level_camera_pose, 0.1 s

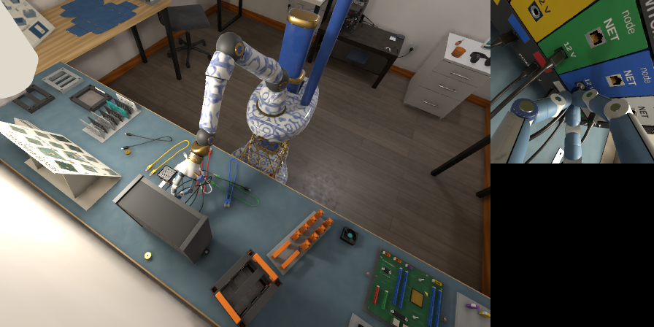R -214 825 354, -44 54 -72, -88 -42 22, 2, tips 0 -8 147, 7 3 146, -9 6 146. Base. Camera 953, 6 85 52, 100 -7 0
R446706338456554428412458522002t500500500i500500500m500500500 B500500500

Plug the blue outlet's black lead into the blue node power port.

R446706337456554428412458522000t500514492i483491488m516490489
